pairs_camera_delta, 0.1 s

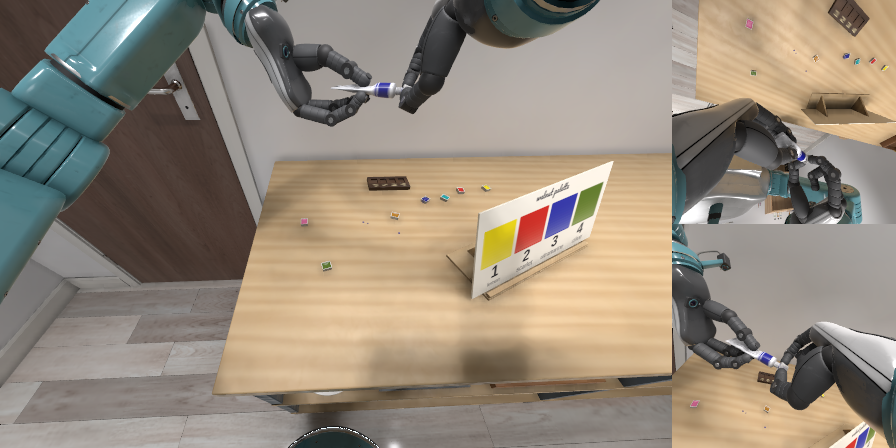R 83 -150 270, -29 37 88, 28 -85 45, 1, tips 18 35 106, 19 57 108, 6 45 63. L 28 -167 280, 94 27 -22, 10 -82 -56, 2, tips 15 -36 124, 24 -54 125, 7 -54 125. Base. Head 3 47. Camera 1200, 0 -68 -73

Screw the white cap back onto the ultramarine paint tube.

R: position x=+0 y=+0 z=+0 grip=-1 thumb thumb_x=+2 thumb_y=+16 thumb_z=-10 index index_x=+2 index_y=-16 index_z=-10 middle middle_x=+0 middle_y=+0 middle_z=+0 | L: position x=+2 y=+1 z=-1 grip=-2 thumb thumb_x=+1 thumb_y=-2 thumb_z=+0 index index_x=+0 index_y=+1 index_z=-1 middle middle_x=+0 middle_y=+1 middle_z=+0 | base forward=+0 left=+0 turn_left=+0.0
